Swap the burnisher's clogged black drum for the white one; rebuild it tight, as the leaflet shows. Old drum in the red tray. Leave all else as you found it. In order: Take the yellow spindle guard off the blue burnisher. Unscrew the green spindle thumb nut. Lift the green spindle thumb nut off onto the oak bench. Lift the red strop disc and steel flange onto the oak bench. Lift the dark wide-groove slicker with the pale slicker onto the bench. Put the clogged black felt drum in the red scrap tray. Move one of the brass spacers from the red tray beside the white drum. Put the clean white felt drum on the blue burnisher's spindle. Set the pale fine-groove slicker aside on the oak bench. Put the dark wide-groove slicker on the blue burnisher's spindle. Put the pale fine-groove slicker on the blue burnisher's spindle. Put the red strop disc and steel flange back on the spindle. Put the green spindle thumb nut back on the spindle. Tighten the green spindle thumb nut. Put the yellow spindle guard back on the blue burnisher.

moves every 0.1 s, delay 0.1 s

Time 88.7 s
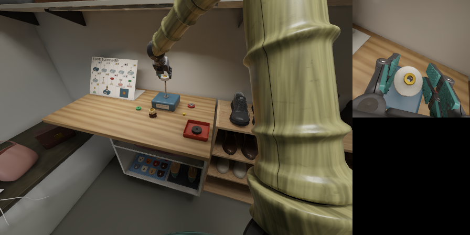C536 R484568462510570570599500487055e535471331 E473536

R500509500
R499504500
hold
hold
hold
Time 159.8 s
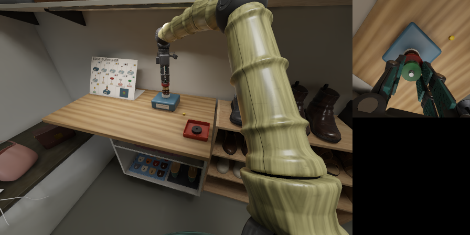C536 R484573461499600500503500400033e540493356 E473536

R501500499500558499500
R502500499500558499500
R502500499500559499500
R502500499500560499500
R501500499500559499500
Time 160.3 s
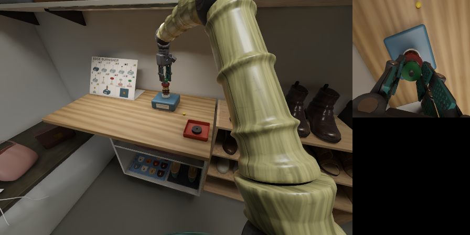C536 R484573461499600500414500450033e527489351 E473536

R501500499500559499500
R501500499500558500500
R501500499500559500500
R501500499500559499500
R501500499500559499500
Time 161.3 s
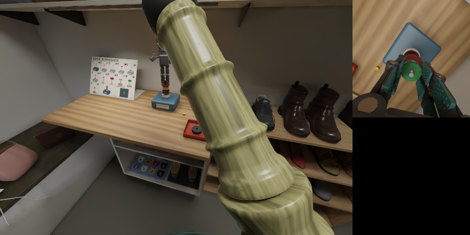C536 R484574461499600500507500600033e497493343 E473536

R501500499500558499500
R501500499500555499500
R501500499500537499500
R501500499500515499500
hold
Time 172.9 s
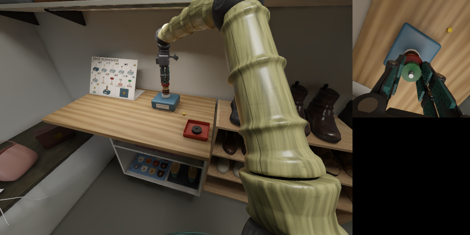C536 R484574461499600500485500401033e536492355 E473536

R501500499500554499500
R501500499500555499500
R501500499500555499500
R501500499500555499500
R501500499500554500500
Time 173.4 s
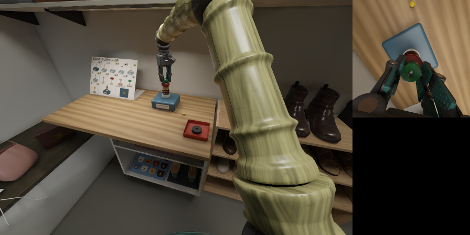C536 R484574460499600500408500461033e523489349 E473536

R501500499500554500500
R501500499500554499500
R501500499500546499500
R501500499500535500500
R502500499500529500500
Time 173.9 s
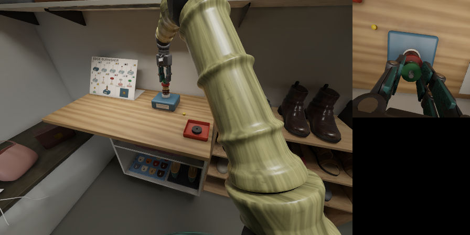C536 R484574460500600500415499552033e510489345 E473536

R502500499500527499500
R502500499500527499500
R502500499500527499500
R502500499500521499500
R502500499500514500500
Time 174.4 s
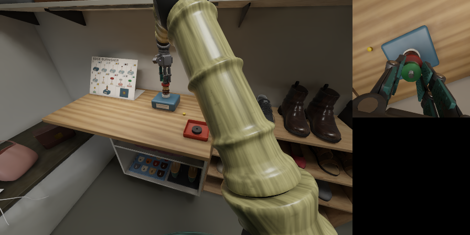C536 R484574461500600500451500587033e503491344 E473536

R500499499500496500500
hold
hold
hold
hold
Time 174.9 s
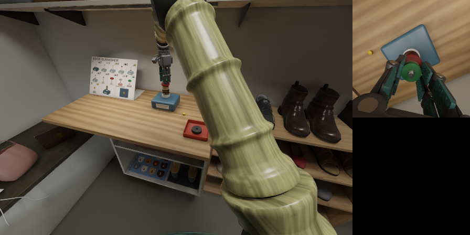C536 R484574460499600500454499589033e502491344 E473536

R501499499500512500500
R501499499500523500500
R500499499500518500500
hold
hold
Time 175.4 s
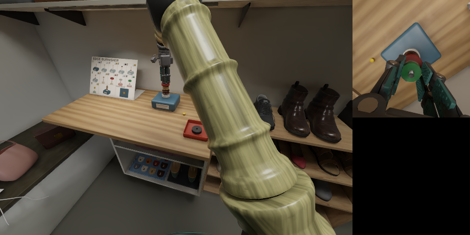C536 R484574461499600500472499596033e500492343 E473536

R500499499500502500517
hold
hold
R500500500
hold
hold
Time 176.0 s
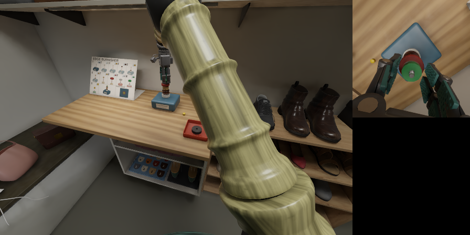C536 R484574460499600500474499597050e499492343 E473536

hold
R500486500
R501474499500500500488
R507471493500501500500
R514478485
R525490474500502500500
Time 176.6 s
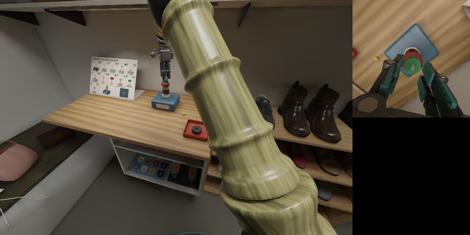C536 R486566459499600500475499597038e501489341 E473536

R534501465500503500500
R536514463500503499500
R534525466499503499500
R529536473499504499500
R525543477499504500500
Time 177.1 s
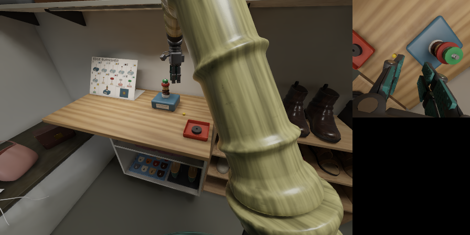C536 R502569443500600501479499598038e505476327 E473536

R521547479500503500500
R519548481500502499500
R516551484499502499500
R511550489
R506541495
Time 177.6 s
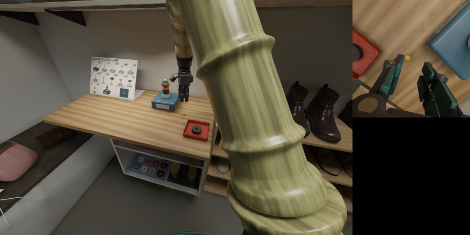C536 R513595432500600500485500599038e506476328 E473536

R502530498
R499515499
hold
hold
hold
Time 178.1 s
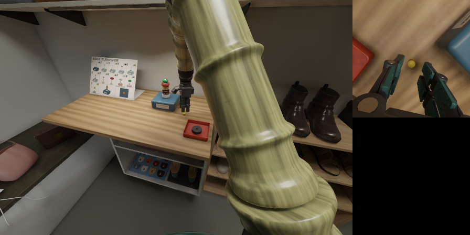C536 R515609430500600500485500599038e506480333 E473536

R499507499
R499515499501501500500
R499518500
R500517500500500500488
R500514499
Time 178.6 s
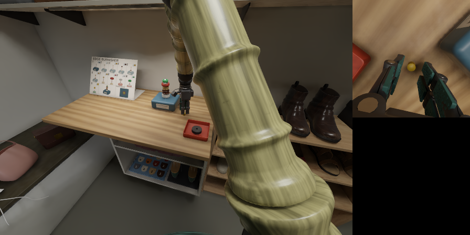C536 R514614430500600500486500599038e506482335 E473536

R500511499
R500505500
R500501500
hold
R500500499500500500493
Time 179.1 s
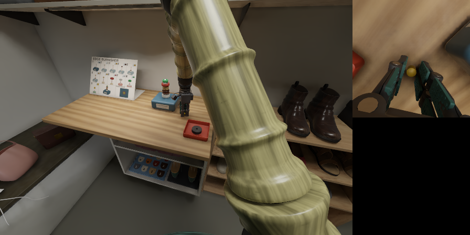C536 R514619430500600500486500599026e506484338 E473536

hold
hold
hold
R499499500500500500481
hold
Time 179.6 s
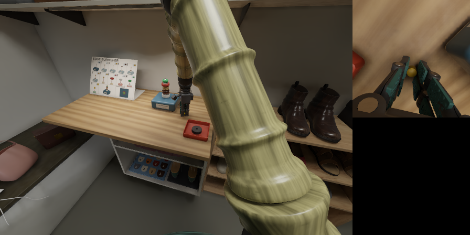C536 R514619430500600500486500599016e506484338 E473536

hold
R500500500
hold
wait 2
R500494500
R500485500
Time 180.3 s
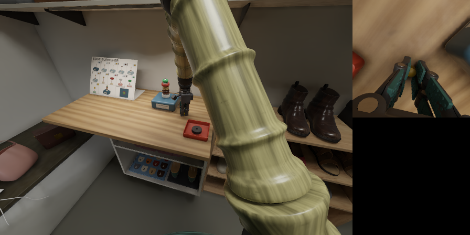C536 R514619430500600500486500599014e506484338 E473536

R500468499
R500454500500499500500
R497446503500498500500
R493445506500497500500
R487448512
